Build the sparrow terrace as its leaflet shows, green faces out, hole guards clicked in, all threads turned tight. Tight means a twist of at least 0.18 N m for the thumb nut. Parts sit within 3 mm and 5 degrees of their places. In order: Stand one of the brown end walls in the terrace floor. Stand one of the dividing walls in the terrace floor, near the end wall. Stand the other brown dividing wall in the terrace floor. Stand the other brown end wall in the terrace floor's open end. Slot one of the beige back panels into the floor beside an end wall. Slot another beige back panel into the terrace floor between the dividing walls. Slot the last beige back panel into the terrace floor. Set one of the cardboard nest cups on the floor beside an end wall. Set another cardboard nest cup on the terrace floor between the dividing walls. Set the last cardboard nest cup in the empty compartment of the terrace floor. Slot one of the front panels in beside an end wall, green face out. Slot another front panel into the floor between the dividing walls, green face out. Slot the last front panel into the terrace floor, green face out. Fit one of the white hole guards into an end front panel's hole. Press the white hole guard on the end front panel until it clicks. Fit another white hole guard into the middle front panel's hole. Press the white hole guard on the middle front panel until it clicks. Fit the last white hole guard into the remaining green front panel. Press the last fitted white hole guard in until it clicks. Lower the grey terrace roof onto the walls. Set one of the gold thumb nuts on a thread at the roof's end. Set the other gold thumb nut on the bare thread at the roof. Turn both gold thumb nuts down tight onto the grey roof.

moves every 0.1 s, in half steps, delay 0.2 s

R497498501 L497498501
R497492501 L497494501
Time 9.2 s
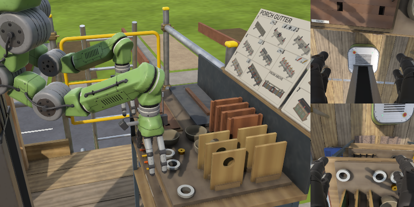C526 R493642449500600500471500596126t518426647i518574647m482574647r482426647e420601463 L465642541500600500529500404126t518574647i518426647m482426647r482574647e393600557

R498480499e500482500 L497480501e500482500
R498464499e500466500 L497464501e500466500
R497452501e500456500 L497452501e500456500
R497452501e500456500 L497454501e500456500
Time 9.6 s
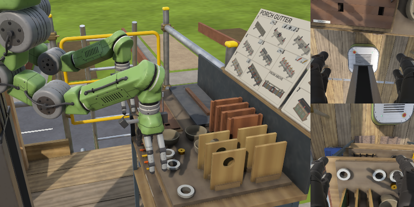C526 R493638449500600500471500596126t518426647i518574647m482574647r482426647e421597463 L466638541500600500529500404126t518574647i518426647m482426647r482574647e393596557

R497460501e500460500 L498460499e500460500
R497476501e500474500 L498476499e500472500
hold
hold
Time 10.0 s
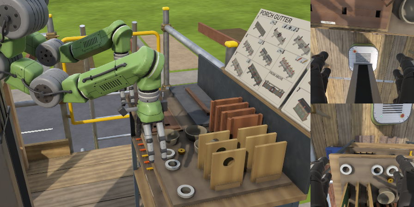C526 R493630449500600500471500596126t518426647i518574647m482574647r482426647e421590463 L465630541500600500529500404126t518574647i518426647m482426647r482574647e393589557

hold
hold
hold
R520502524488500504500t500505500i500495500m500495500r500505500 L496508535501488503500t500494500i500506500m500506500r500494500
R546504551473498508500t500511500i500489500m500489500r500511500 L498518573503472508500t500489500i500511500m500511500r500489500
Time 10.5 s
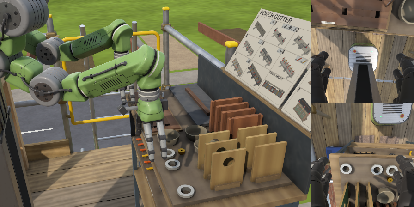C526 R493630449500600500471500596126t518426647i518574647m482574647r482426647e421589463 L466630541500600500529500404126t518574647i518426647m482426647r482574647e393588557

R568506580461498510500t500512500i500489500m500489500r500511500 L498526603505460513500t500488500i500512500m500512500r500488500
R580504600458498507500t500510499i500489499m500489499r500511499 L498528620507454514500t500491500i500511500m500511500r500489500
R578494615470496500500t500507500i500489500m500489500r500511500 L494528630507452514500t500494500i500511500m500511500r500489500
R566480618486496492500t500505500i500489500m500489500r500511500 L491526632507452514500t500495500i500511500m500511500r500489500
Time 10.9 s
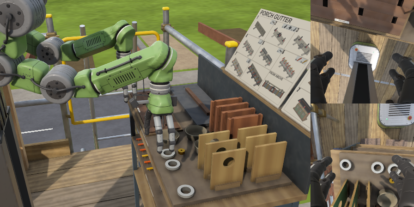C526 R502631457495598483470514594112t518436647i518564647m482564647r482436647e430587466 L465633553494600502545504411112t518564647i518436647m482436647r482564647e394588559

R549464618508498486500t500505500i500488500m500488500r500512500 L484520632509450515500t500495500i500511500m500511500r500489500
R534452616526498485500t500506500i500489500m500489500r500511500 L479516630508450516500t500493500i500511500m500511500r500489500
R524444614537500485500t500507500i500489500m500489500r500511500 L475514628508450516500t500492500i500511500m500511500r500489500
R520444608540500486500t500508500i500488500m500488500r500512500e521486517 L473512627507450514500t500492500i500511500m500511500r500489500e538486548
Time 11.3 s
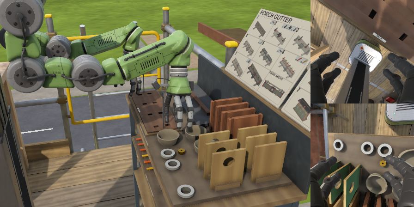C526 R518627485499596473469525592088t518445647i518549647m482549647r482451647e447582479 L463640585481598501576516437089t518555647i518451647m482451647r482549647e401587566

R515450589537502489500t500509500i500488500m500488500r500512500e514484512 L467510627507450509500t500492500i500512500m500512500r500488500e528486553
R510462565527502492500t500509500i500488500m500488500r500512500 L456508627506452507500t500491500i500510500m500510500r500490500
R503478534517500496500t500509500i500488500m500488500r500512500 L443506621506452502500t500491500i500505500m500505500r500495500
R500490511t500510500i500488500m500488500r500512500 L432502617506452496500t500490500i500504500m500504500r500496500
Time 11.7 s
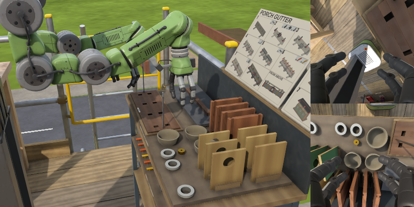C526 R522617505507600495471506595068t518454647i518537647m482537647r482463647e449580482 L457642609473596496590524465069t518547647i518462647m482462647r482538647e406584574

Rt500512500i500494500m500494500r500506500 L422498610508452490500t500500499
Rt500512500i500494500m500494500r500506500 L416496604509452489500t500489498i500520495m500520495r500480495
Rt500512500i500496500m500496500r500504500 L411494600511454485500t500497500i500501500m500501500r500499500
Rt500504499i500491498m500491498r500509498 L408492596513454484500t500495500
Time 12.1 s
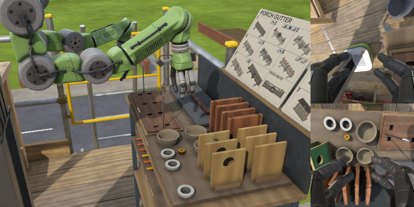C526 R523614511508600502471500596040t518468647i518524647m482524647r482476647e450580482 L441643636478597489597522504053t518537647i518469647m482469647r482531647e402586587

Rt500518493i500472488m500472488r500528488 L406490591516454483500
Rt500504500i500501500m500501500r500499500 L408488581518456484500t500499500
Rt500511497i500489496m500489496r500511496 L422488563516464487500i500498500m500498500
Rt500494503i500515505m500514505r500486505 L444490542513474490500
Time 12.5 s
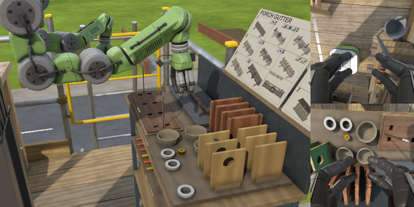C526 R523614510508600503471500596008t518483644i518507642m482507642r482493642e450580482 L422642657494600493592509538046t518532646i518470647m482470647r482530647e393590592

Rt500496502m500509503r500491503 L472494521
L491496505504496500500
hold
hold
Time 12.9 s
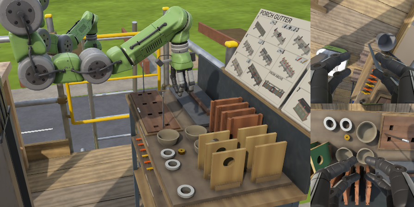C526 R522614510508600503471500596018t518482646i518516645m482516645r482484645e450580482 L413641665501600499585500553046t518531646i518469647m482469647r482530647e389592593

L499498497
hold
R495496496 L497498497
L495496496
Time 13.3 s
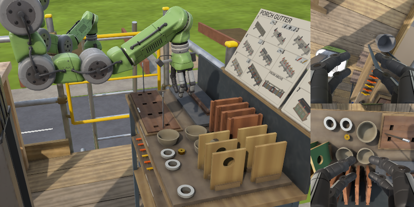C526 R523614510508600502471500596025t518480647i518520646m482520647r482480647e450580482 L413641665500600500585500553046t518531646i518469647m482469647r482530647e389592593

hold
hold
hold
B504501500
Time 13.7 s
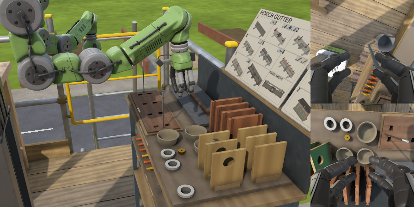C526 R522614510508600503471500596025t518480647i518520646m482520647r482480647e450580482 L412641665500600500585500553046t518531646i518469647m482469647r482530647e389592592

B513504499
B525507498
B533510498
B534510498
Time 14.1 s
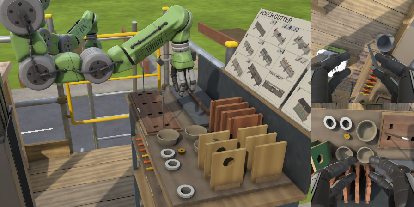C526 R524613511509600503471500596025t518480647i518520646m482520647r482480647e452580483 L414640666500600501585499553046t518531646i518469647m482469647r482530647e391592594

L509504504 B526508499
B513503499
hold
hold
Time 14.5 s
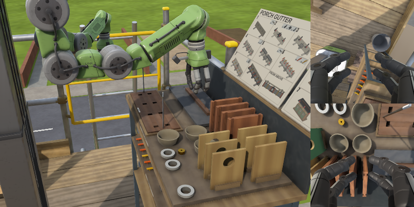C526 R539615520507600502471500596025t518480647i518520646m482520647r482480647e463580490 L429642675499600500585501552046t518531646i518469647m482469647r482531647e403592601

hold
hold
hold
hold
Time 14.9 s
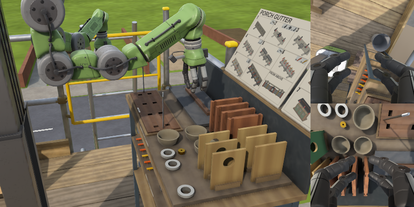C526 R534613516509600503472500596025t518480647i518520646m482520647r482480647e463580490 L425640672501600501585499553046t518531646i518469647m482469647r482531647e403592601

hold
R495498496
hold
hold
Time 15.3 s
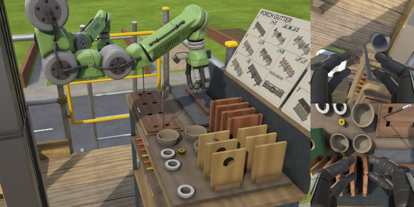C526 R537615519508600502471500596025t518480647i518520646m482520647r482480647e464580490 L429641674500600500585500552046t518531646i518469647m482469647r482531647e404592601

R530502495501502498500
R572510499502502496500
R602516499502502496500
R616520496500504494500
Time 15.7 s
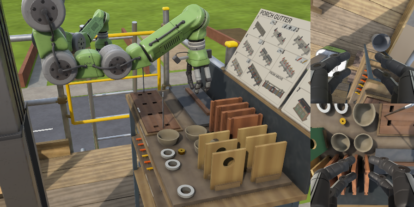C526 R542615518509600503472500596025t518480647i518521646m482520647r482480647e469579491 L427640673500600500585500553046t518531646i518469647m482469647r482531647e404592601

R613524493501506492500 L501498498
R594528493503504493500
R559536494503504497500
R526542495
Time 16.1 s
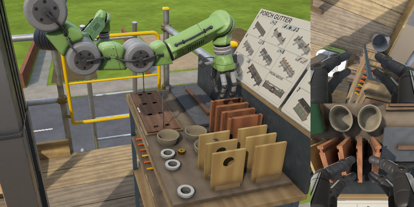C526 R564620518511599502475501597025t518480647i518521646m482520647r482480647e482576493 L428641674500600500585500552046t518531646i518469647m482469647r482531647e404592601

R507530499
hold
hold
hold
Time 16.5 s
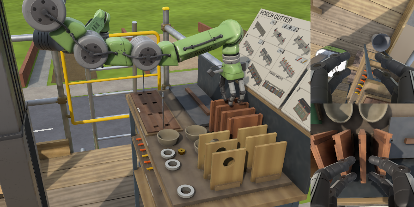C526 R570627517512599503476500597025t518480647i518521646m482520647r482480647e489574494 L427641674500600500585500552046t518531646i518469647m482469647r482531647e404592601

hold
hold
R500498496
hold
hold
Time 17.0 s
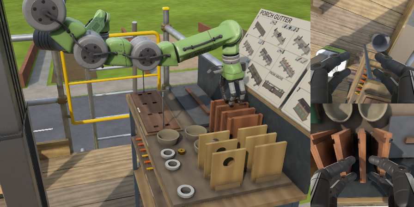C526 R570627517512599503476500597025t518480647i518521646m482520647r482480647e488574494 L428641674500600500585500552046t518531646i518469647m482469647r482531647e404592601

hold
R500516500
R504532502499500502500t500503500i500498501m500497500r500503500
R502540501t500505500i500493501m500495500r500505500
R500532500t500505500i500491500m500495500r500505500
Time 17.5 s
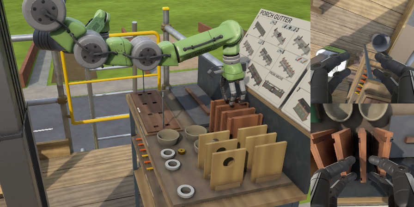C526 R571629517512599503476500597025t518480647i518521646m482520647r482480647e489574494 L427641674500600500585500552046t518531646i518469647m482469647r482531647e404592601

R496520498t500505500i500494500m500495500r500505500
Rt500505500i500495500m500495500r500505500
R497500497t500515493i500478489m500478490r500522490
R497500497t500529483i500458471m500460473r500540473
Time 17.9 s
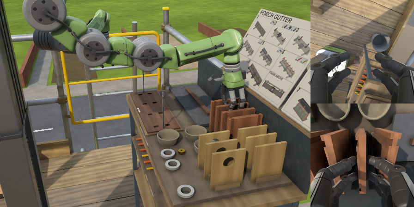C526 R571635518511599503476500597013t518485647i518514647m482515647r482485647e489575494 L428641674500600500585500552046t518531646i518469647m482469647r482531647e404592601

Rt500532478i500454464m500456466r500544466
Rt500528483i500460471m500461473r500539473
Rt500526484i500461473m500463475r500537475
hold
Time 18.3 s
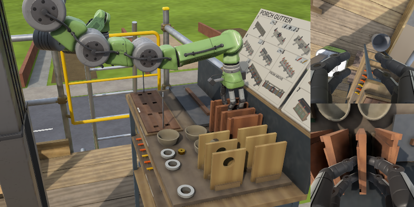C526 R571635518511599503476500597008t518488645i518512646m482512645r482488645e489575494 L428641674500600500585500552046t518531646i518469647m482469647r482531647e404592601

Rt500527484i500460472m500462474r500538475
R497492497t500528483i500459471m500461473r500539473
R499464497
R497432497
R494406500
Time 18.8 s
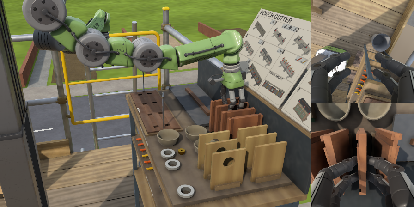C526 R571635518511599503476500597008t518488645i518512646m482512646r482488645e489575494 L428641674500600500585500552046t518531646i518469647m482469647r482531647e404592601

R487392499501500498500
R476376505
R463376515503500499500
R453396535504500500500
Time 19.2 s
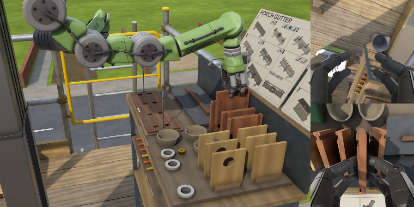C526 R570617518513599503476500597008t518488645i518512646m482512646r482488645e489570494 L428641674500600500585500552046t518531646i518469647m482469647r482531647e404592601

R443428554508500501500e474470520 Le502502501
R432466580510500502500
R423500598512500503500
R416524604510500502500
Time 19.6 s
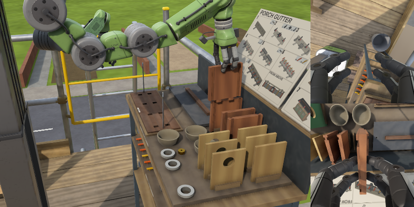C526 R561596525514599507476497597008t518488645i518512646m482512646r482488645e485563497 L427641674500600500585500553046t518531646i518469647m482469647r482531647e404592601

R417532602508500501500
R416538599508502501500
R414540597508500501500
R415540595507500499500
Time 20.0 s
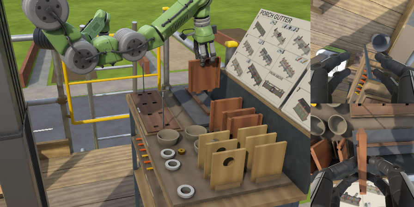C526 R542600550514598514476489597008t518488645i518512646m482512646r482488645e472573506 L428641674500600500585500552046t518531646i518469647m482469647r482531647e404592601

R413542594507500499500
R412540591507500499500
R412540593506500500500
R412540591506500500500
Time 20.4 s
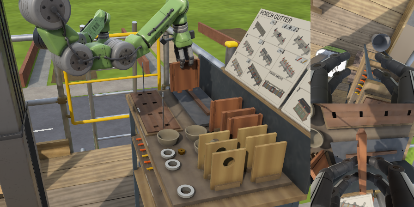C526 R524609571515597518477485596008t518488645i518512646m482512646r482488645e462582513 L428641674500600500585500552046t518531646i518469647m482469647r482531647e404592601

R410540591507500499500
R409540588509500499500
R409538588509500499500
R408538585507500499500
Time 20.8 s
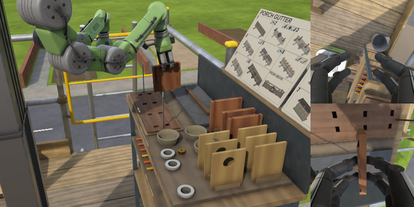C526 R505619591515596522477482596008t518488645i518512646m482512646r482488645e453588520 L428641674500600500585500552046t518531646i518469647m482469647r482531647e404592601

R412536581507500499500
R431528562507500499500
R451520545i500458470
R474510520504500500500
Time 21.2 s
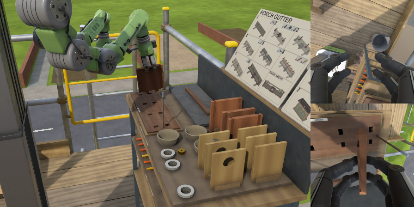C526 R487627610516595526477478595008t518488645i518512646m482512646r482488645e445590526 L428641674500600500585500552046t518531646i518469647m482469647r482531647e404592601

R492500503
R500496496
hold
hold
